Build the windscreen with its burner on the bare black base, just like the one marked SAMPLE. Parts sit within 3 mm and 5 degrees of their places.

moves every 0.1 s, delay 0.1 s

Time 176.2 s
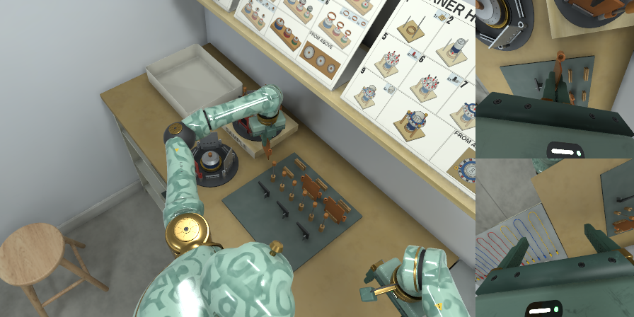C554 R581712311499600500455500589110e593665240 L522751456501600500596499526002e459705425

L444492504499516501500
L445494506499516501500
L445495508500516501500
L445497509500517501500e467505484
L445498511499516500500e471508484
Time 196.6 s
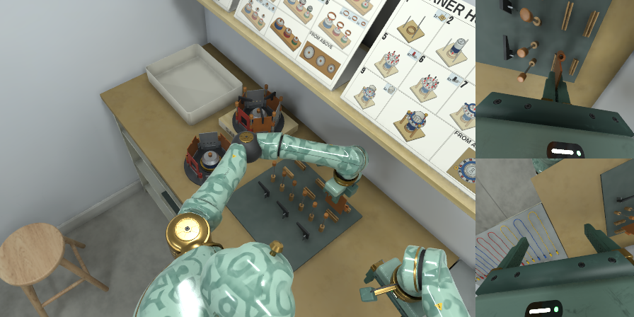C554 R581712311499600500455500589110e593665240 L578757404501600500579499562002e506705419

L465468520500489501500
L459475523500487501500
L454482524500486501500
L451488525499486501500
L450493525499486501500
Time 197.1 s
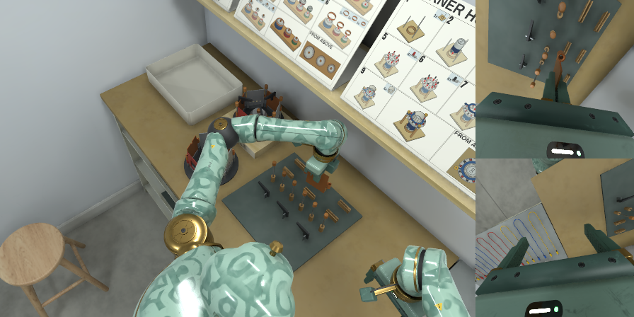C554 R581712311499600500455500589110e593665240 L560743415501600500565499576002e488698424

L450497523500485501500
L448500522500485501500
L448503520500485501500
L447506520500485501500
L447507519500485501500
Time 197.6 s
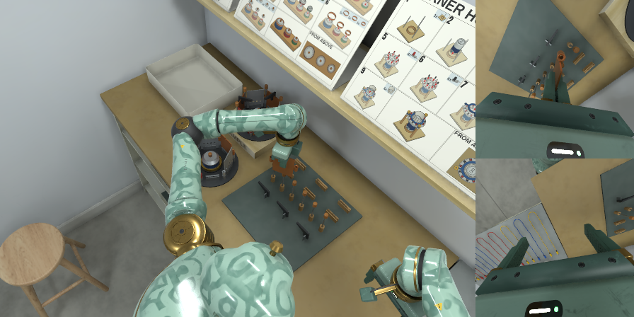C554 R581712311499600500455500589110e593665240 L535741427501600500543500590002e463700426

L447508517499485500500
L447509516500485500500
L446509515500485501500
L446510513500485501500e459514480
L447512512500485501500e461516478
